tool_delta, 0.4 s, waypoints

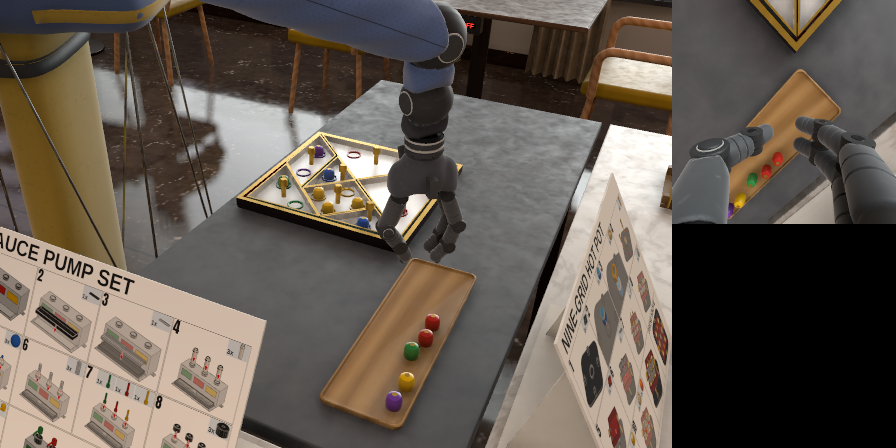R 153 640 945, 5 100 1, 97 -5 24, 27, tips 0 -25 177, 15 24 178, -15 24 178. Base. Camera 737, 1 53 85, 100 -2 0

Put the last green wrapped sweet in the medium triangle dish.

R417467498500497558499t500500500i500500500m500500500 B500500500
